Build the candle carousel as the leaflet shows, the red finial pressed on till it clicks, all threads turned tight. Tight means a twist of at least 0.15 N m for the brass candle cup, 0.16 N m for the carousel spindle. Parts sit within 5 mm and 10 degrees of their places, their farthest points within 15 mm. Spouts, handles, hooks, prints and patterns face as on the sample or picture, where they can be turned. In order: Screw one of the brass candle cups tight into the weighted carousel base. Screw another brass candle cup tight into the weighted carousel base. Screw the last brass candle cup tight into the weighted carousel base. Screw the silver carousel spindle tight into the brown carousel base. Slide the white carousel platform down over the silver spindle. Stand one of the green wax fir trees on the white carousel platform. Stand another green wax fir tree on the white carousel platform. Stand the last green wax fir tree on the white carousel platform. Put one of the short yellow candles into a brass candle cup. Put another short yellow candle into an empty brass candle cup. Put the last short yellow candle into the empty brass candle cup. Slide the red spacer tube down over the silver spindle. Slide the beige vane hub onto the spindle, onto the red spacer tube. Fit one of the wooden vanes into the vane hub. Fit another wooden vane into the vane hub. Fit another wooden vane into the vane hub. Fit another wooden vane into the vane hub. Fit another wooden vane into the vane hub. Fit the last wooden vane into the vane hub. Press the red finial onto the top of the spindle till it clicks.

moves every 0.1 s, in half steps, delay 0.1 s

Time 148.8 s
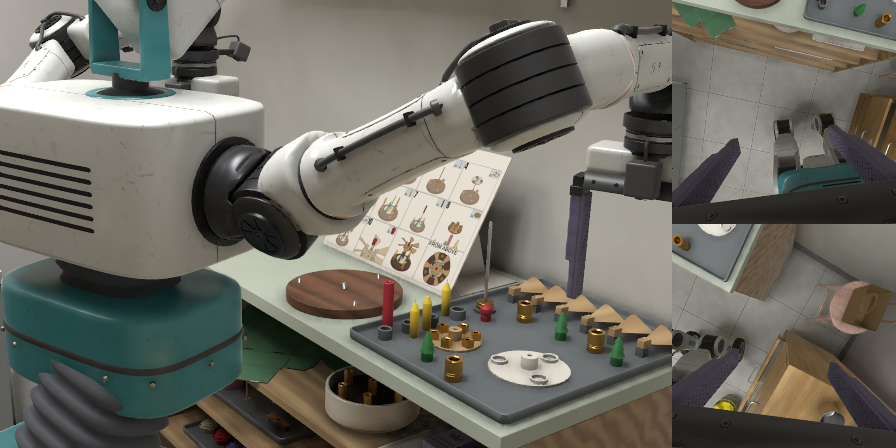C516 R584591480500600500583500444128e537524422 L451584568500600500583500444128e393535612

hold
R500506500 L500506500
R500520500e500518500 L500520500e500518500
R500534500e500536500 L500536500e500536500
R500542500e500544500 L500542500e500544500
R500542500e500542500 L500540500e500542500
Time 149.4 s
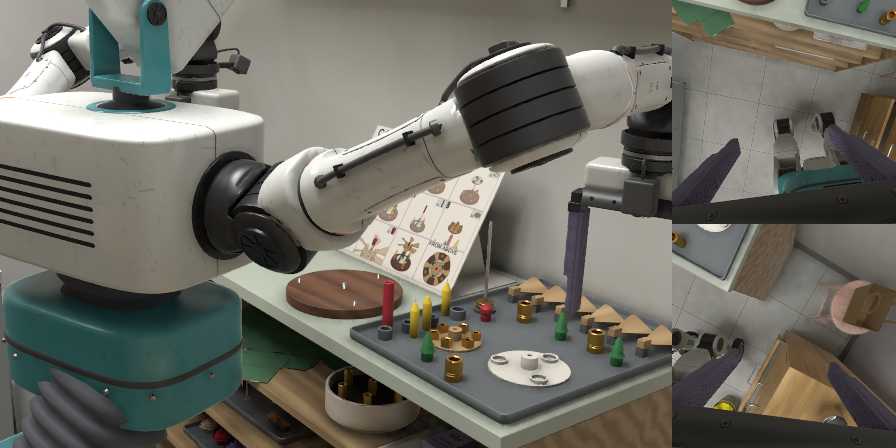C516 R584596480500600500583500444128e537528422 L451590568500600500583500444128e393539612

R500534500e500538500 L500534500e500536498
R500518500e500522500 L500518500e500520498
hold
hold
R500500500
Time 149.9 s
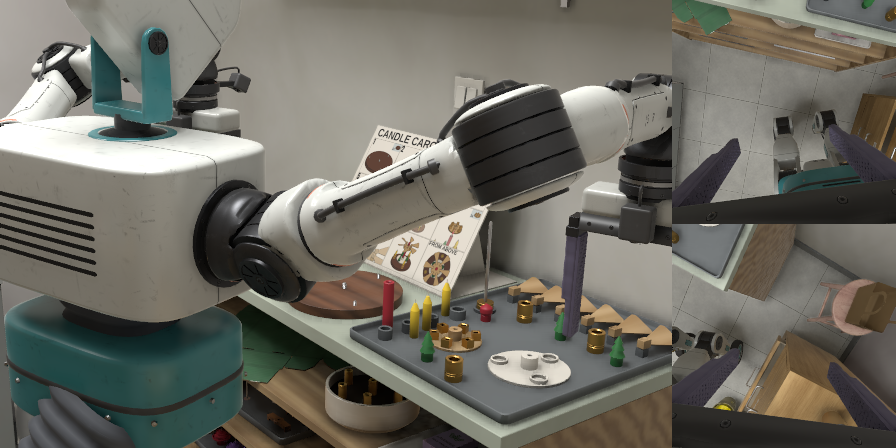C516 R584602480500600500583500444128e537535422 L451596568500600500583500444128e393547612

hold
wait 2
R498504502502502502500
R494508504504504504500e504512496
R490510507506504506500e506522492
R487514511506506508500e509530489
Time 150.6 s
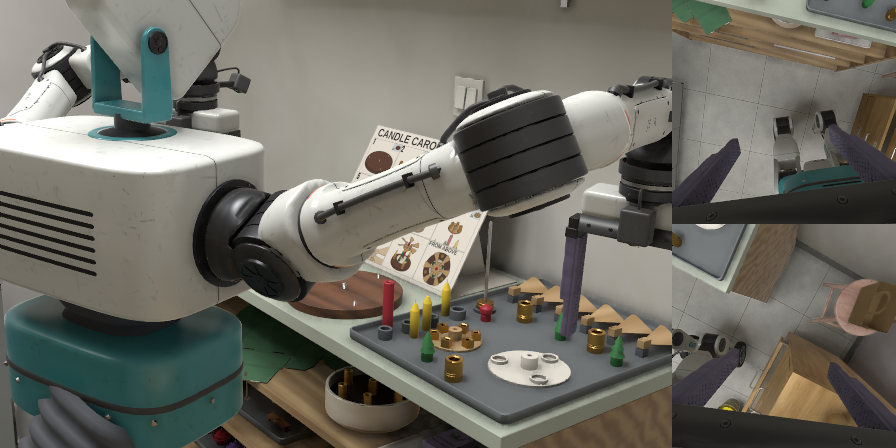C516 R584603481498600502582503443128e538536421 L451596568500600500583500444128e393547612

R483518517509508510500e513536489
R479520521511508511500e513540489
R476520530513508513500e518548493
R470520538513508517500e522554497
R467520544513506517500e524554503
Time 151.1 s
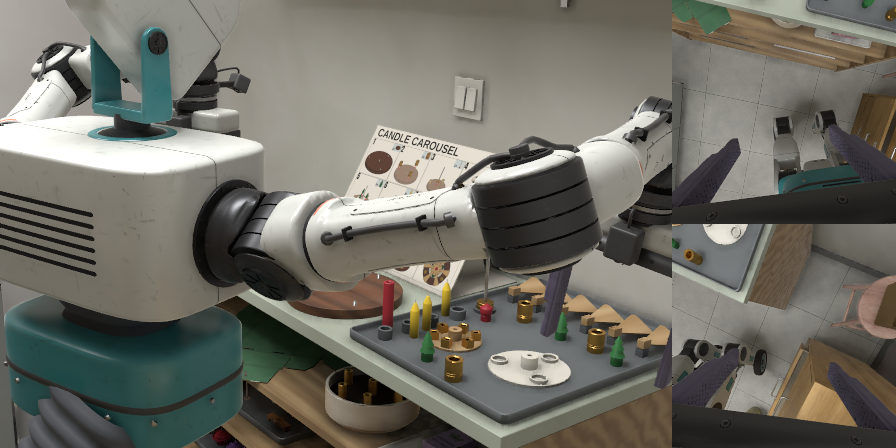C516 R578608487488598513576518438128e541547419 L451596568500600500583500444128e393547612

R463516550511504517500e529556510
R459512559511504517500e531560516
R456506565509502517500e534558524
R452498569507496518500e538552536
R450490571505494516500e541542548
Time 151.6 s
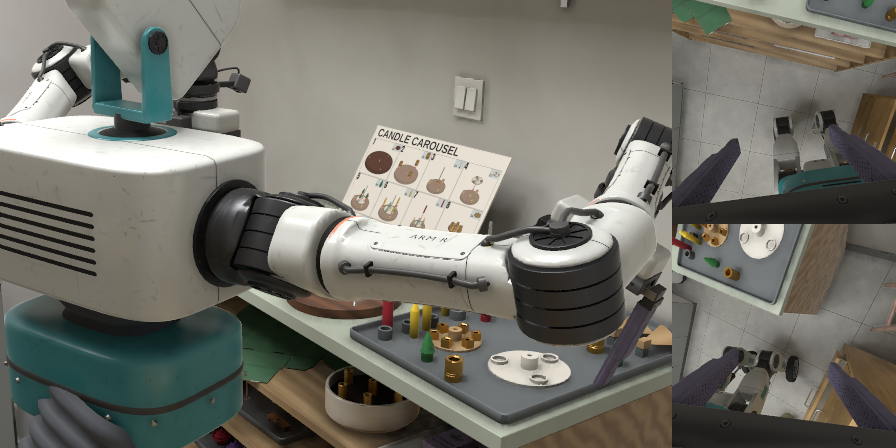C516 R565611505470593524570538439128e551565424 L451596568500600500583500444128e393547612

R448484571503494512500e539536554
R446478569500492508500e538528560
R446472565498490504500e536512566 Le500500500
R447466559496488500500e530500568
R445458555494488496500e531486576 Le500502500
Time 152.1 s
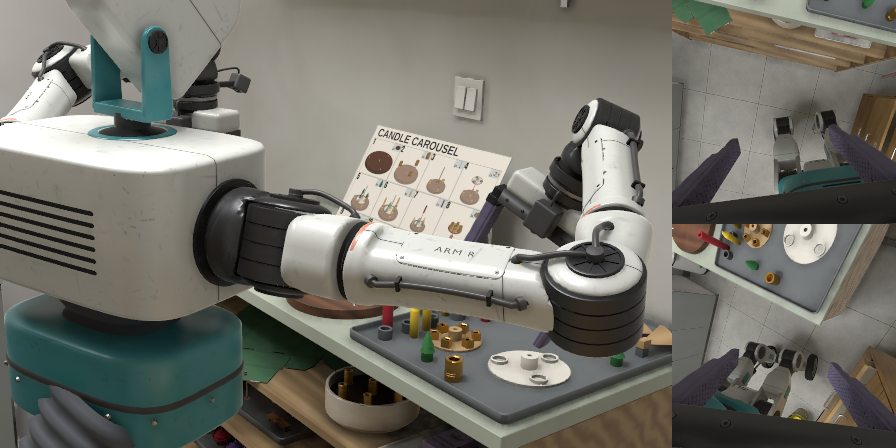C516 R551605523463591520572542444128e562571442 L451596568500600500583500444128e393547612

R449460547492490492500e522474571
R456462537491492489500e516464563
R462460530493492484500e512462559
R465462524491494483500e505454556
R471464518491498483500e499450552
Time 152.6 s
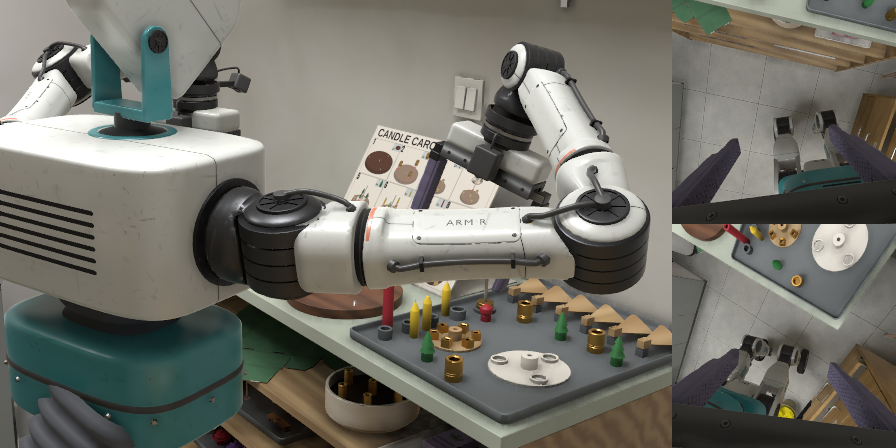C516 R540595533472595510580529447128e566564457 L451596568500600500583500444128e393547612

R477466511493500480500e495450542
R481470509493500480500e492450537
R484472507495500482500e490454531
R488476505495502484500e489462525
R490480501495502484500e489466519
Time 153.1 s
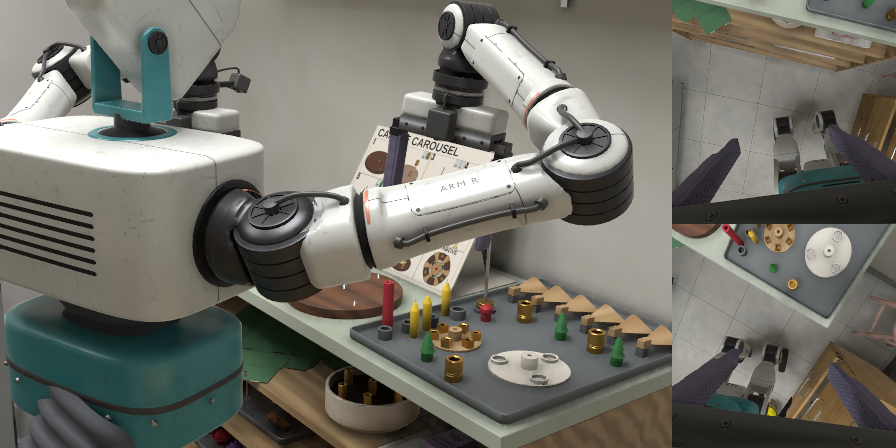C516 R534586536492600502583508445128e564548470 L451596568500600500583500444128e393547612

R494484500497502486500e491472515
R496488500497502490500e492478508
R498492500
R498496500500500498500
hold
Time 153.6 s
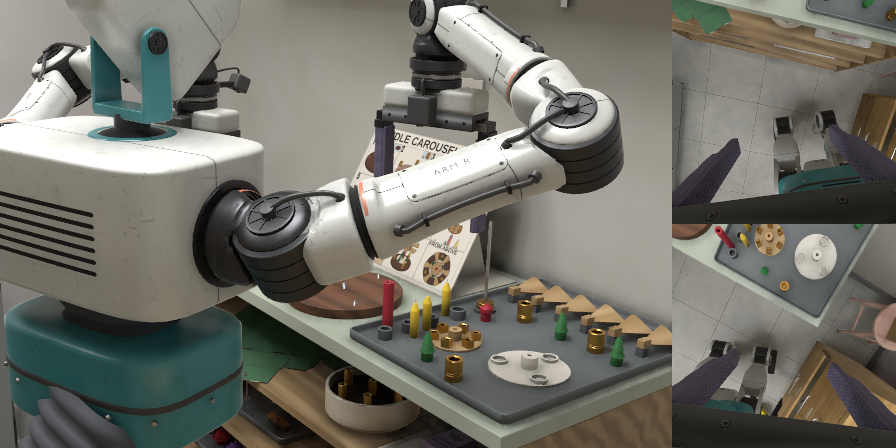C516 R533583536500600500583500444128e562543472 L451596568500600500583500444128e393547612

hold
hold
B500500503
B500500512
B500500524
B500500537
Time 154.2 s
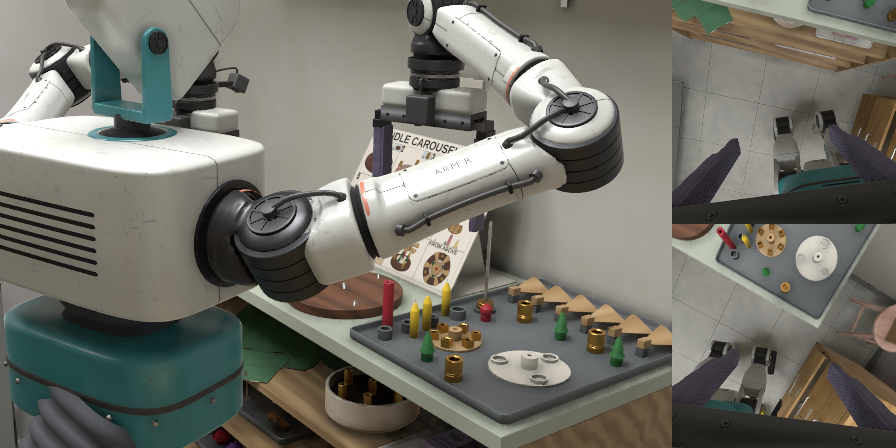C516 R532583538500600500584500446128e563543477 L450596569500600500584500446128e389547610

R500500502 B500500548
B500500558
R498500502 L498500500 B500500565
B500500570
B500500573
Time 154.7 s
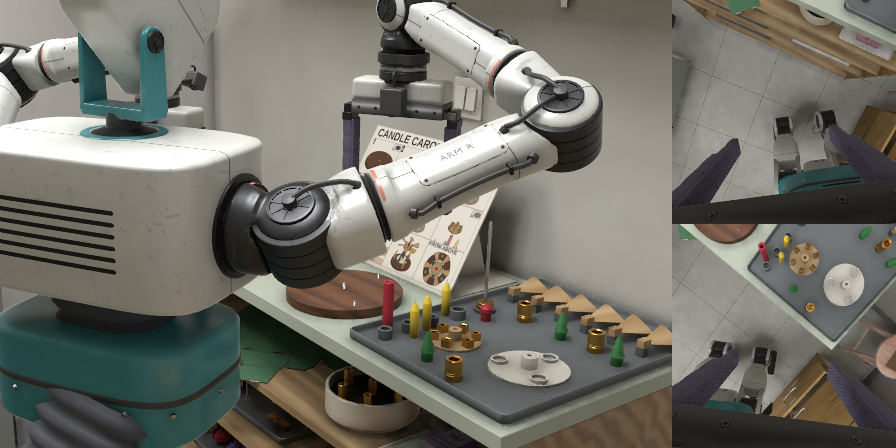C516 R522583556500600500593500463128e564543500 L435596571500600500593500463128e369547601

B500500574
B500500572
B500500568
B500500562
B500500554
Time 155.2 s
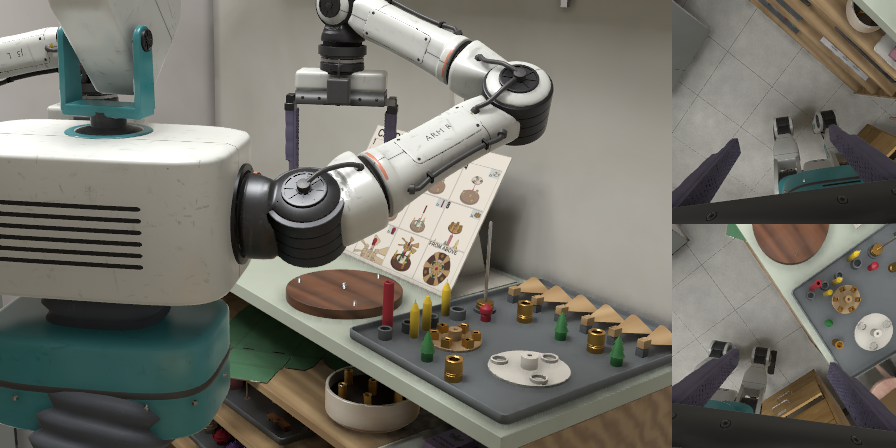C516 R499583580500600500600500492128e555543542 L412596568500600500600500492128e338547575

B500500544
B500500533
R502500500 B500500521
L502500502
R504500498 B506500500
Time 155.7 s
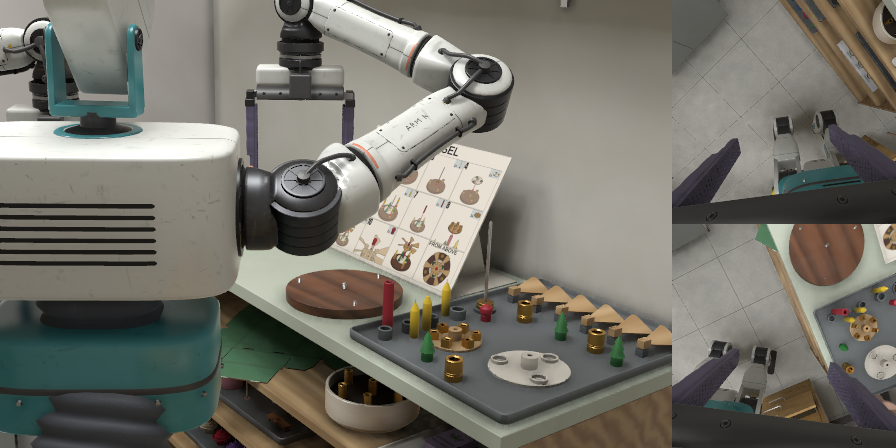C516 R487583588500600500600500505128e549543555 L403596565500600500600500505128e330547564

B516500499
B527500500
B538500500
B547500500
B554500500
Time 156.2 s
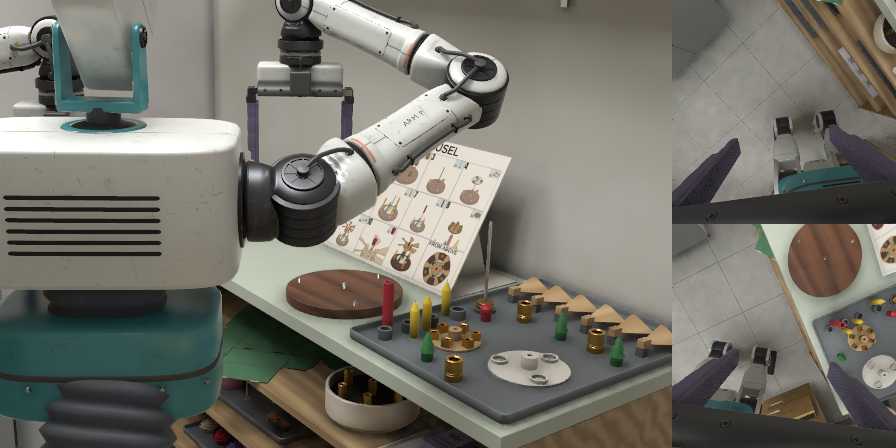C516 R487582601500600500600500505128e548543571 L402596578500600500600500505128e329547581

B559500500
B562500500
B564500500
B564500500
B561500500
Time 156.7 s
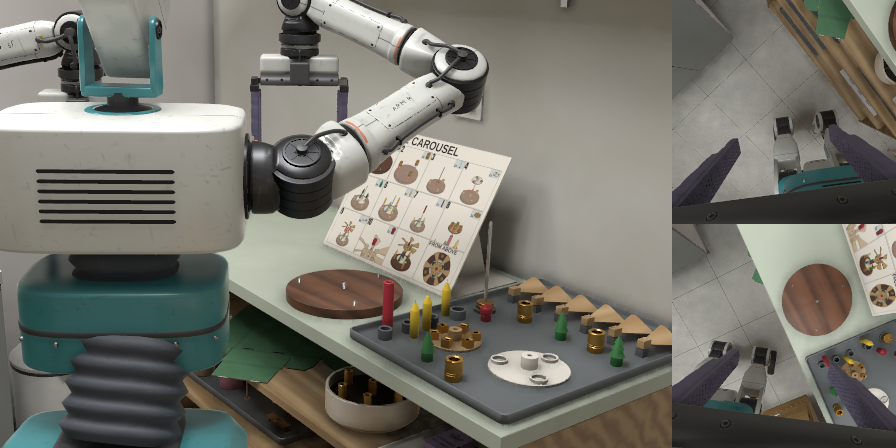C516 R485583632500600500600500505128e547543599 L401596609500600500600500505128e328547608

B556500500
B550500500
B543500500
B533500500
B523500500
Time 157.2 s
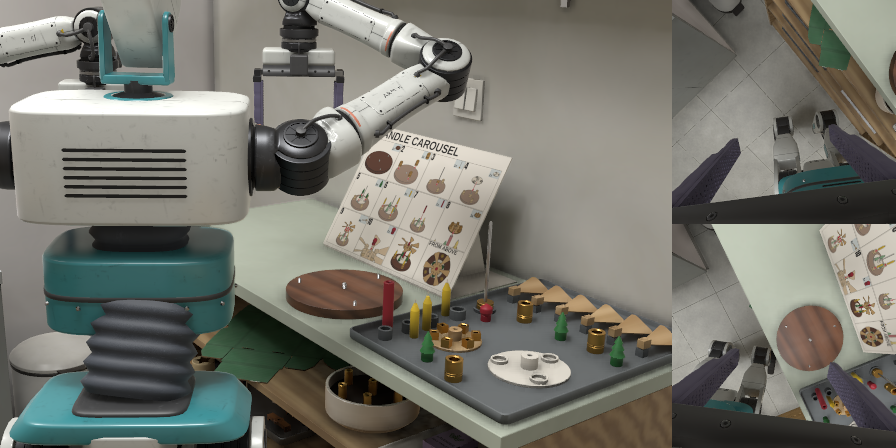C516 R484583664500600500600500505128e545543632 L399596641500600500600500505128e326547642

B512500500
B503500497
B499500490
B499500481
B500500470
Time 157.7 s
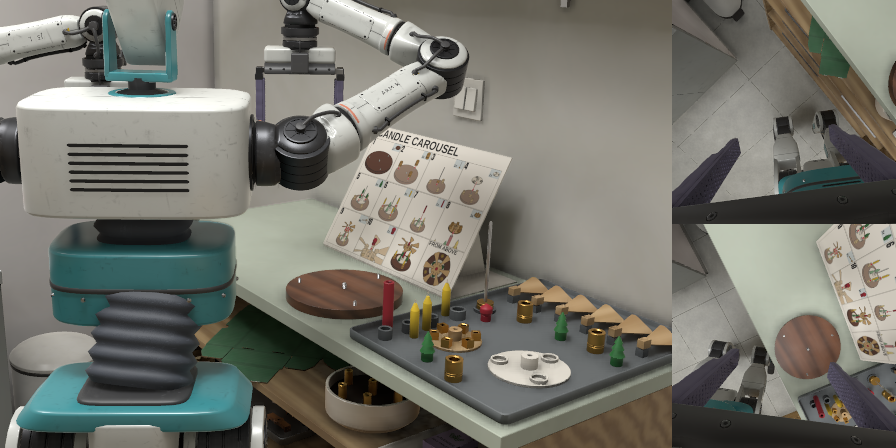C516 R485583667500600500600500503128e547543631 L400596646500600500600500503128e328547648

B501500460
L502500500 B501500452
B500500444
B500500437
R502500498 B500500432
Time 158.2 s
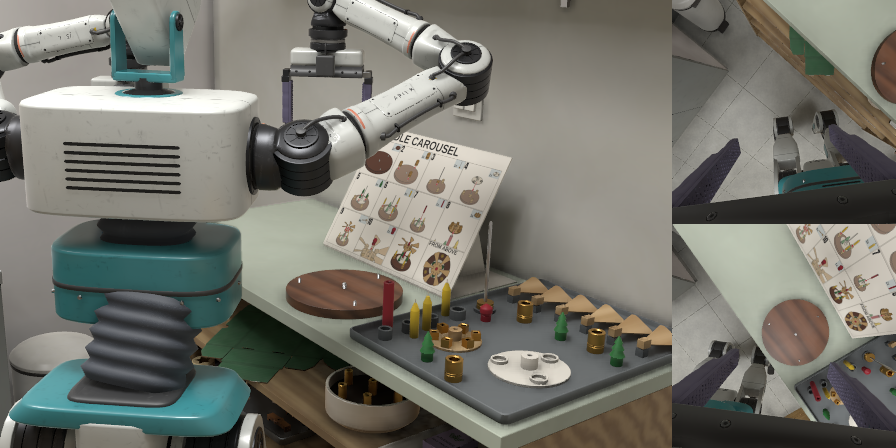C516 R501583655500600500599500485128e555543607 L413596650500600500599500485128e344547666

B500500428
B500500424
B500500422
B500500423
B500500424
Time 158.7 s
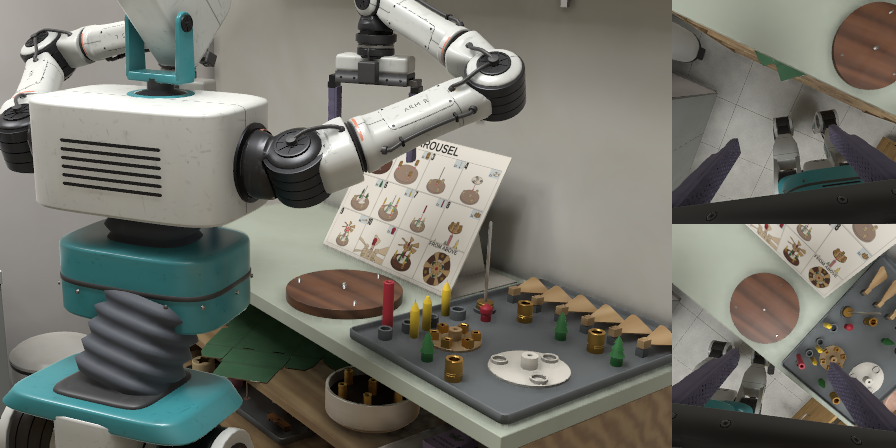C516 R521583631500600500591500458128e559543569 L436596651500600500591500458128e374547687

B500500426
B500500430
B500500436
B500500442
B500500449
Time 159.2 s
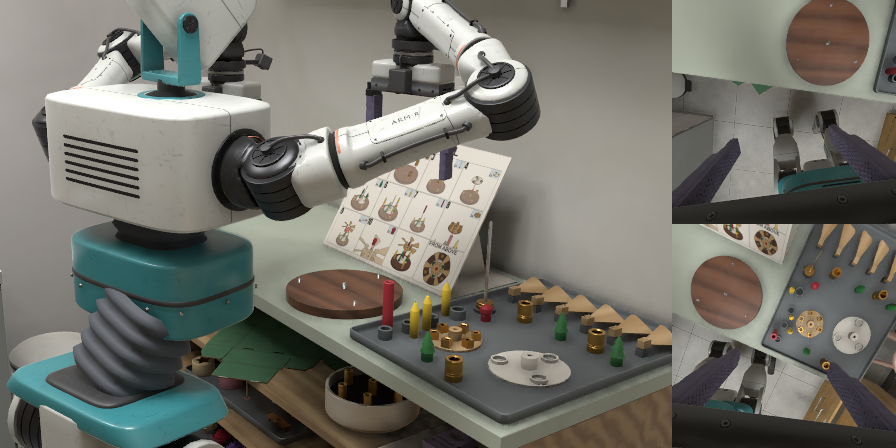C516 R533583604500600500576500435128e553543535 L456596646500600500576500435128e405547697

B500500457
B500500467
R500500502 B500500477
B500500487
R498500502 L498500502 B503500496
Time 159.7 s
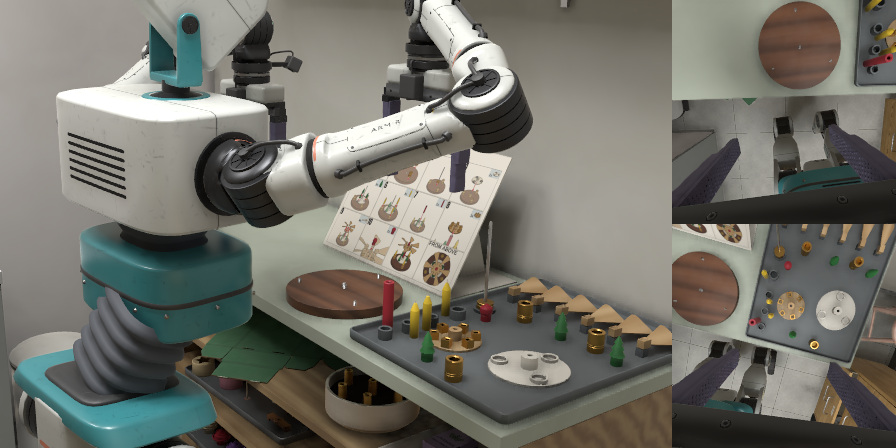C516 R536583590500600500566500425128e548543521 L465596642500600500566500425128e420547699

B513500500
B525500500
B531500500
B524500500
hold
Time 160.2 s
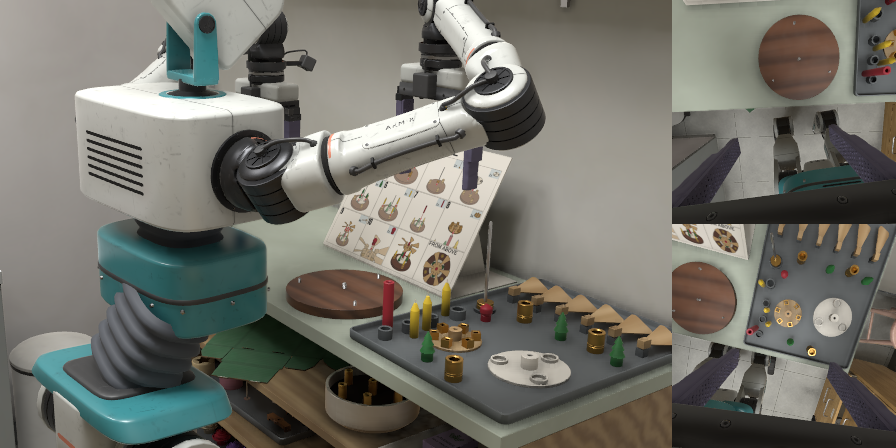C516 R542583596500600500566500425128e554543527 L472596648500600500566500425128e426547705

hold
hold
hold
hold
hold
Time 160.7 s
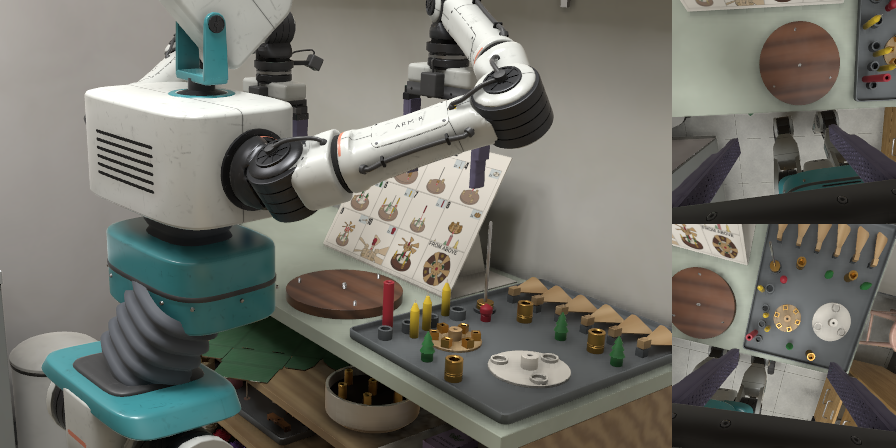C516 R544583597500600500566500425128e556543529 L473596650500600500566500425128e428547706

hold
hold
L502500500
L504500498498502498500
L506502498494504496500e498518506
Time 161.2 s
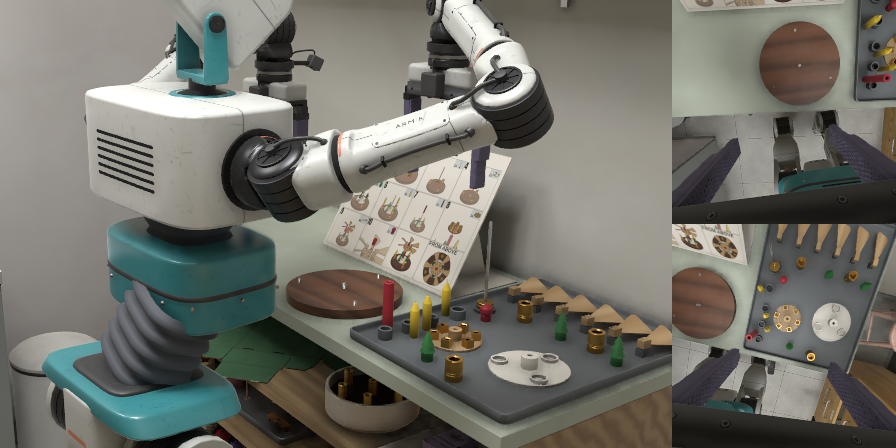C516 R544583597500600500566500425128e556543529 L474596649500600500566500425128e428547707

L508502498492506494500e499530510
L512502497492506492500e499532510
L514502497491506490500e499536510
L514502497489506489500e497542510
L516500499487506489500e495546510
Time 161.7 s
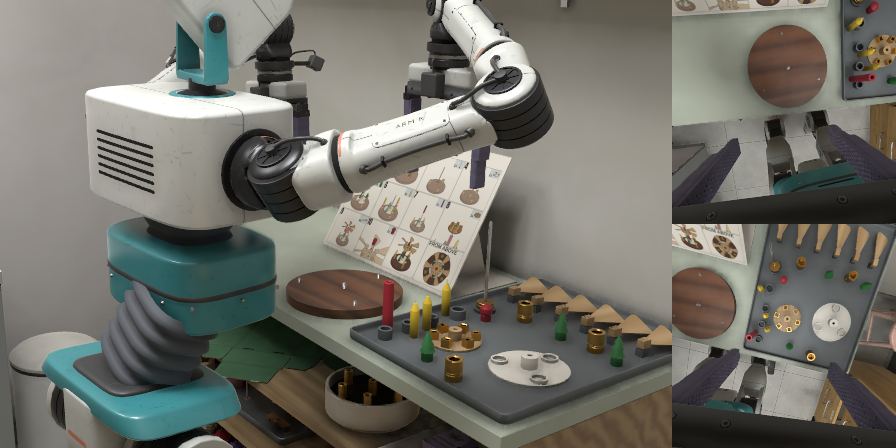C516 R544583597500600500566500425128e556543529 L476596649506600493562491422128e428554709

L518500501487504487500e493552510
L518502505485504485500e487556509
L521502509485504485500e485562509
Re500500502 L521502515487502483500e482562505
L519502521487498483500e476562503
